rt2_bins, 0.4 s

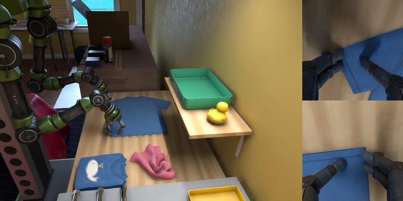R 452 -120 18, 0 0 -100, -100 3 0, 28, tips 0 -22 145, 12 23 146, -12 23 146. L 367 190 18, 0 0 -100, 100 9 0, 28, tips 0 23 145, 12 -22 146, -12 -22 146. Base. Camera 528 -1041 776, 12 85 -51, 99 -12 2

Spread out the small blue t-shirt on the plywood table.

0 131 127 127 128 128 128 255 128 150 117 128 109 121 128 109 121 131 128 128 128 128 128 255 128 105 117 128 147 121 128 147 121 128 128 128
